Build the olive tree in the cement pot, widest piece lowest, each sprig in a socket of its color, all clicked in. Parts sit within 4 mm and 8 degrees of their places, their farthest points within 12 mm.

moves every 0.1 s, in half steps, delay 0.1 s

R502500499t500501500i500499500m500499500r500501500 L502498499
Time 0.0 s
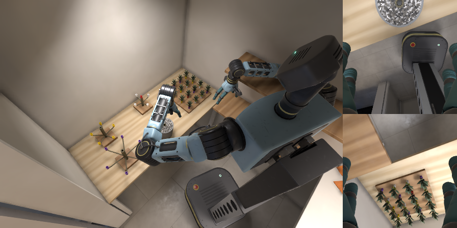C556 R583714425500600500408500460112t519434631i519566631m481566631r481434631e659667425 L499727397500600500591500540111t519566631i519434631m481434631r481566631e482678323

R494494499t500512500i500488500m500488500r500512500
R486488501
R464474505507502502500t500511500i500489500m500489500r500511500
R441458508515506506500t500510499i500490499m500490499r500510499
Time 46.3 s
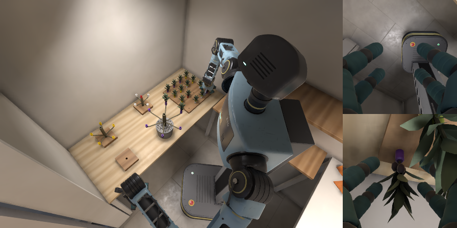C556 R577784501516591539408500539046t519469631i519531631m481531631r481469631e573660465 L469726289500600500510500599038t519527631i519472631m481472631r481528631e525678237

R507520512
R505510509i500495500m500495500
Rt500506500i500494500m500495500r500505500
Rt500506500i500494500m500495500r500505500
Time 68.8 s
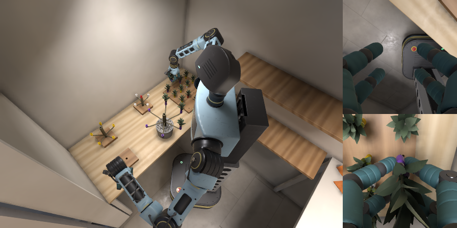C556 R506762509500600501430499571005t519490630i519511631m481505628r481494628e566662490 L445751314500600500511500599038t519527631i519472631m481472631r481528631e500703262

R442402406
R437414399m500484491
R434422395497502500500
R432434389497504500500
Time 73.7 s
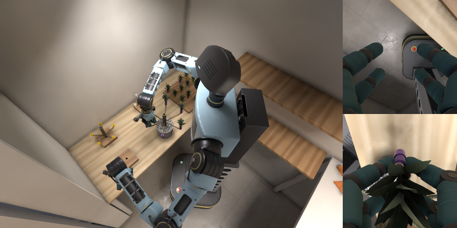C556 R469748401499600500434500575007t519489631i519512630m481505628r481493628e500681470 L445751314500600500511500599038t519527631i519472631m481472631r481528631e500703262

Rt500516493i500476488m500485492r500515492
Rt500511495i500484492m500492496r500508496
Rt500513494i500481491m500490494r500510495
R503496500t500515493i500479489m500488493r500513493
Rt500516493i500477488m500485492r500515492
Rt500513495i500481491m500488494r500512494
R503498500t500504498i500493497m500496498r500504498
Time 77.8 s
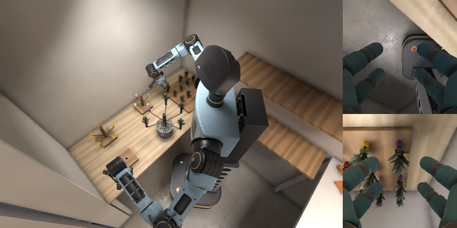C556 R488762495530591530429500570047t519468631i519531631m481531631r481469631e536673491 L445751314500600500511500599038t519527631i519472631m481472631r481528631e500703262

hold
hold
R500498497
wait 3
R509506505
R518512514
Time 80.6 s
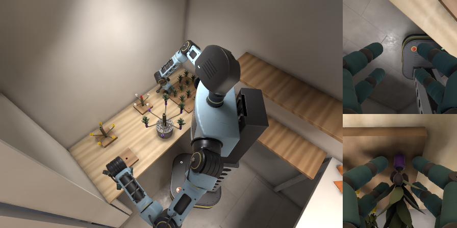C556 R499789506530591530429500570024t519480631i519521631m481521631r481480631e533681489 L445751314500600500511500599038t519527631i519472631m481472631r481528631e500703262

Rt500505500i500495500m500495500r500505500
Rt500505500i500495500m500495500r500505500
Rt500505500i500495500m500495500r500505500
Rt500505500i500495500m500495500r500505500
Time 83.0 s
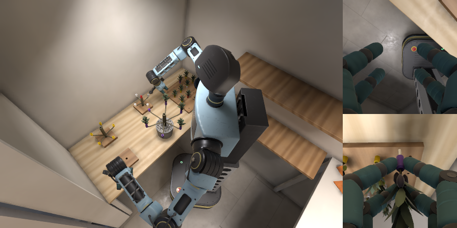C556 R486767482529591530429499571003t518491629i519510630m481505628r481495628e531676489 L445751314500600500511500599038t519527631i519472631m481472631r481528631e500703262

R444436389499504498500
R449434388499506498500
R453432387
R458430386500506500500e431498470
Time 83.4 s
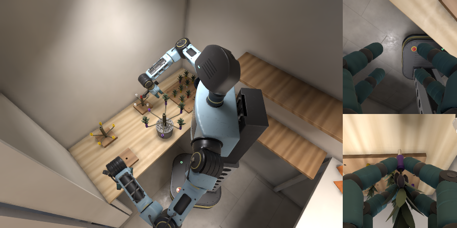C556 R479758466530591529431500572003t518491629i519510630m481505628r481495628e523676487 L445751314500600500511500599038t519527631i519472631m481472631r481528631e500703262

R465428386e427494465
R469428385500504500500
R473428387500504500500
R478434393
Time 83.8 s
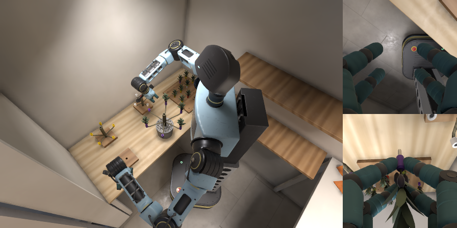C556 R472745446531591529433499574003t519491629i519510630m481505628r481495628e510676480 L445751314500600500511500599038t519527631i519472631m481472631r481528631e500703262

R482442405499504498500
R488454426e452490464
R492468448e464486473
R497482470t500518491i500470481m500477485r500523485
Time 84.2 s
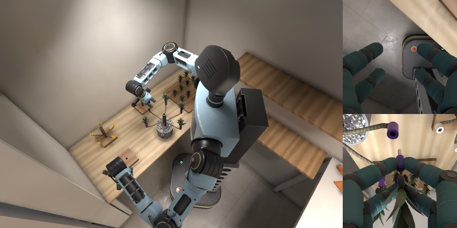C556 R470737432532591528434500575003t519491629i519510630m481505628r481495628e502674474 L445751314500600500511500599038t519527631i519472631m481472631r481528631e500703262

Rt500513494i500477487m500484491r500516491
R502496496t500508497i499485493m500491496r500508496
Ri499485493
Ri499485493m500491496
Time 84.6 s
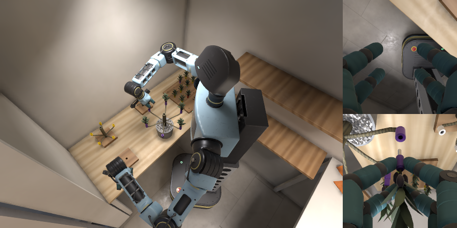C556 R470736431532591528434500575004t519490630i519511630m481506628r481495628e501674473 L445751314500600500511500599038t519527631i519472631m481472631r481528631e500703262

Ri499485493m500491496
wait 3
R501500502t500508497i499486493m500492496r500508496
Ri499486494
Ri499486494
Ri499486494r500507497
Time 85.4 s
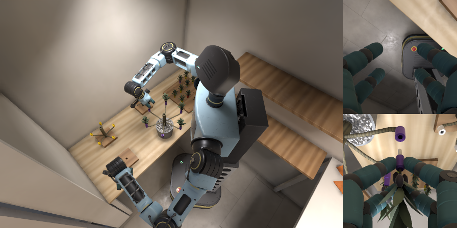C556 R470736431532591528434500575005t519490630i519511630m481506628r481495628e501674473 L445751314500600500511500599038t519527631i519472631m481472631r481528631e500703262

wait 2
R503512500t500508497i499487494m500493497
R502524499
R502532499
R502532499t500507497i499487494r500507497
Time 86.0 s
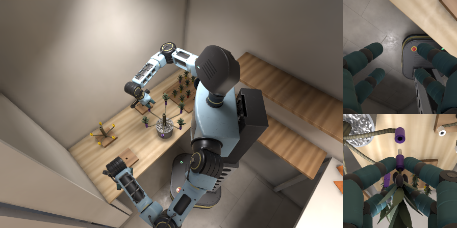C556 R470738431532591528434500575005t519490630i519511630m481506628r481494628e501674473 L445751314500600500511500599038t519527631i519472631m481472631r481528631e500703262

R501530502i499487494
R501526502i499487494m500494497r500506497
R503524500i499487494
R503522500i499487494
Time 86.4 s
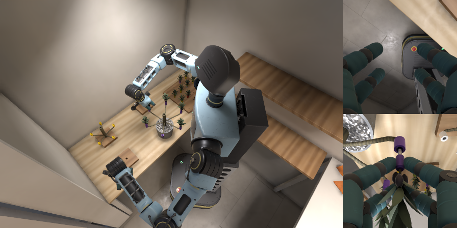C556 R470743431532590528434500575005t519490631i519511630m481506628r481494628e501676472 L445751314500600500511500599038t519527631i519472631m481472631r481528631e500703262

R503522500i499487494
R503518500i499487494m500493497r500507497
R503514500501500502500t500508497i499487494
R503510500t500511496i499483492m500489495r500511495
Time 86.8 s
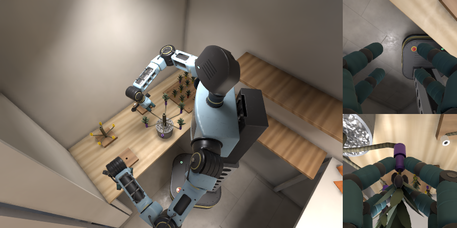C556 R470746431532591528434500575006t518489630i519512630m481506628r481494628e501678472 L445751314500600500511500599038t519527631i519472631m481472631r481528631e500703262

R503500500t500514494i499478489m500485492r500515492
R502492503t501516492i499475486m500482489r500518489
R502492503t501518491i499472484m500479487r500521487
Rt500520490i499470482m500477485r500523485
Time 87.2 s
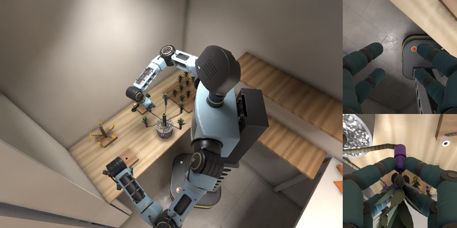C556 R470746431531591528434500575006t518489630i519512630m481506628r481495628e501678472 L445751314500600500511500599038t519527631i519472631m481472631r481528631e500703262

Rt500518491i498473484m500480488r500520488
Rt500520489i499470481m500478485r500522485
Ri499469480m500476484r500523484
Ri499469480
Rt500516492i499476487m500482489r500518489
R503498500t500506498i500491497m500494497r500506497
R503500500t500499500i500501500m500501500r500499500
Rt500497500i500503500m500503500r500497500
Rt500495499i500505499m500505500r500495500
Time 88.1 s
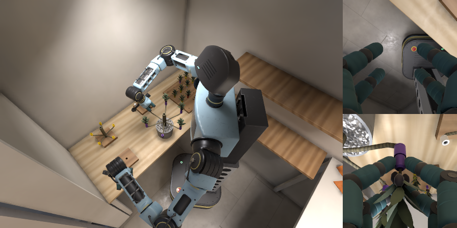C556 R470745431532591528434500575008t519488631i519513631m481506628r481494628e501678472 L445751314500600500511500599038t519527631i519472631m481472631r481528631e500703262

Rt500493500i500507500m500509501r500491501
R504498502t499494500m500509502r500490502
R511490507t499496501i500503501m500508502r500491502
R521480517t499494501i500506501m500510502r500489502
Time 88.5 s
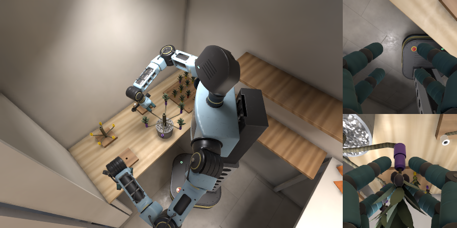C556 R470746431532591528434500575022t519481631i519519631m481515629r481485630e501678472 L445751314500600500511500599038t519527631i519472631m481472631r481528631e500703262

R534470527t500488500i500511500m500515501r500485501
R541458534t500489500i500511500
R540440532
R530422530e533462530
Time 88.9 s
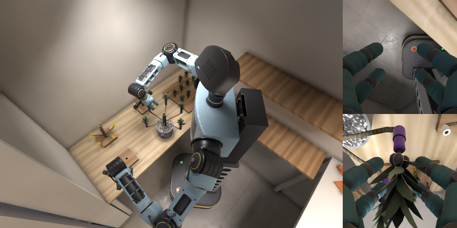C556 R474741435531591528434499575042t518470631i519529631m481528631r481472631e507675478 L445751314500600500511500599038t519527631i519472631m481472631r481528631e500703262

R526408540m500502500e540456532
R527404558e552444538
R536422586e574452544
R546448609e598466548
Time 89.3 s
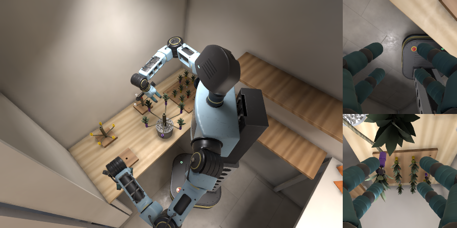C556 R478729441531591528434499575046t518469631i519531631m481531631r481469631e512669482 L445751314500600500511500599038t519527631i519472631m481472631r481528631e500703262

R554480625
R557508633
R558528634
R559544632
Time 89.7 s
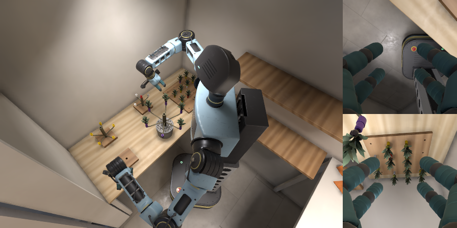C556 R485723459531591527434500575046t518469631i519531631m481531631r481469631e529665490 L445751314500600500511500599038t519527631i519472631m481472631r481528631e500703262

R559554629
R559560626502498499500
R561566625502496499500
R560570623503494500500
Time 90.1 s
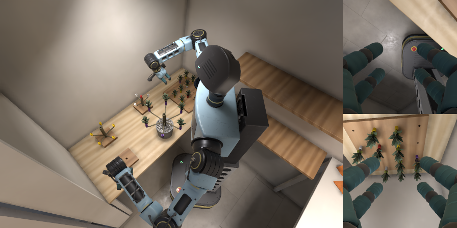C556 R493731479532591527434500575046t518469631i519531631m481531631r481469631e546666492 L445751314500600500511500599038t519527631i519472631m481472631r481528631e500703262

R560576620503494500500
R561580618503494500500
R560584613503494500500
R559586609501492502500
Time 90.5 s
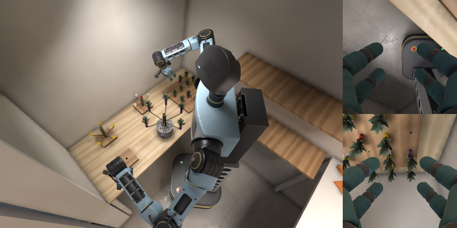C556 R502743499531591528432500574046t518469631i519531631m481531631r481469631e556665492 L445751314500600500511500599038t519527631i519472631m481472631r481528631e500703262

R557586600
R554580587501494502500
R545566564
R533548543503496500500
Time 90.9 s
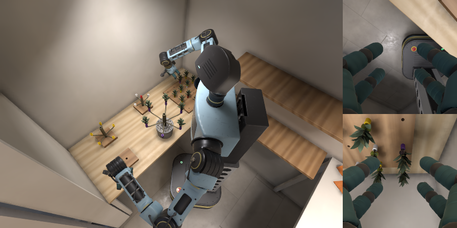C556 R510756515530591529430501572046t518469631i519531631m481531631r481469631e558665492 L445751315500600500511500599038t519527631i519472631m481472631r481528631e500703262

R520528523
hold
hold
hold
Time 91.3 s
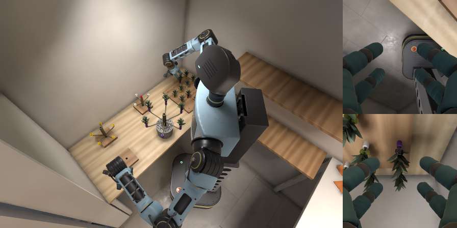C556 R514762521530591530429500571046t518469631i519531631m481531631r481469631e557666492 L445751315500600500511500599038t519527631i519472631m481472631r481528631e500703262

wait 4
R502498496
hold
hold
hold
R509506505
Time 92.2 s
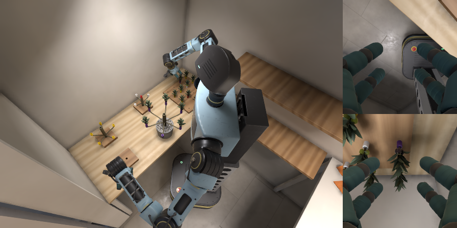C556 R514763520530591530429500571046t518469631i519531631m481531631r481469631e557666492 L445751314500600500511500599038t519527631i519472631m481472631r481528631e500703262

R518512514
R528522524
R536530530
R537538532500500500500
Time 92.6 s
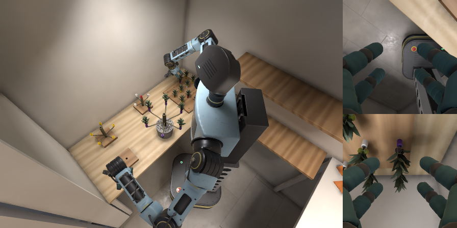C556 R516765523530591530429500571046t518469631i519531631m481531631r481469631e557666492 L445751314500600500511500599038t519527631i519472631m481472631r481528631e500703262

R533546530
R527552522
R515558513
R511562507
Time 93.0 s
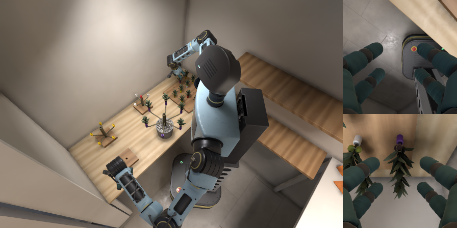C556 R521773528530591530429500571046t518469631i519531631m481531631r481469631e554668492 L445751315500600500511500599038t519527631i519472631m481472631r481528631e500703262

R505564504
R511562507
R516558511
R518546514
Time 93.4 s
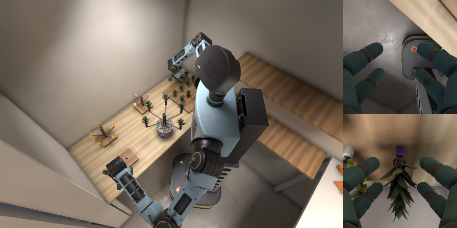C556 R522782529530591530429500571046t518469631i519531631m481531631r481469631e548672492 L445751315500600500511500599038t519527631i519472631m481472631r481528631e500703262

R517534512t500505500i500495500m500495500r500505500
R512522509
R509512505t500505500i500495500
Rt500505500i500495500m500495500r500505500
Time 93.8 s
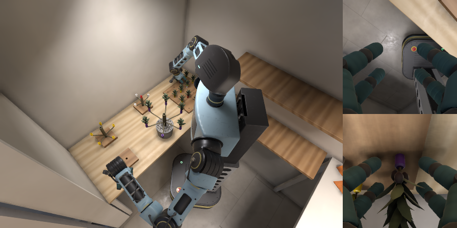C556 R524789531530591530429500571040t518472631i519529631m481528631r481472631e544675492 L445751315500600500511500599038t519527631i519472631m481472631r481528631e500703262

Rt500505500i500495500m500495500r500505500
Rt500505500i500495500r500505500
Rt500505500i500500499m500495500r500505500
Rt500505500m500496500r500505500
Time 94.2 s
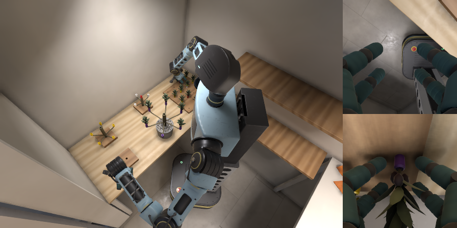C556 R525789532530591530429500571032t518478631i519525631m481523631r481477631e544676491 L445751314500600500511500599038t519527631i519472631m481472631r481528631e500703262

Rt500505500i500500499m500496500r500505500
Rt500505500m500496500r500504500
Rt500505500i500501500m500496500r500504500
Rt500505500m500496500r500504500
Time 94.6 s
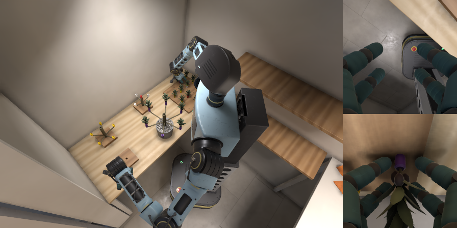C556 R525789532530591530429500571025t518484631i519525630m481518631r481483631e544676491 L445751314500600500511500599038t519527631i519472631m481472631r481528631e500703262

Rt500505500m500496500r500504500
Rt500504500m500496500r500504500
Rm500496500r500504500
Rt501500500m500496500r500504500
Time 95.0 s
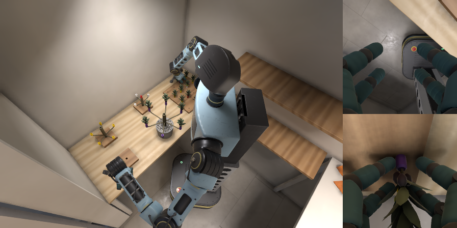C556 R525789531530591530429500571021t518489631i519526631m481514631r481487631e544676491 L445751314500600500511500599038t519527631i519472631m481472631r481528631e500703262

Rt500506497i500492498m500493497r500507497
Rt500512494i500482495m500484492r500516492
Rt500517492i500474491m500478488r500522488
R500496500i500480493m500483491r500518490
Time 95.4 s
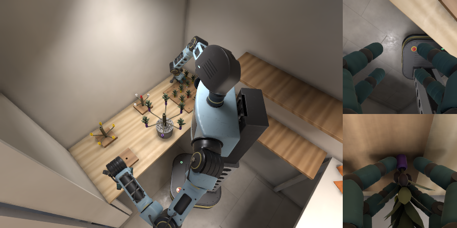C556 R525789531530591530429500570009t519492630i519517628m481506628r481495628e544676491 L445751314500600500511500599038t519527631i519472631m481472631r481528631e500703262

R500484500t500514493m500483491r500517490
R500468500
R502450499i500484494
R502438496t500513494
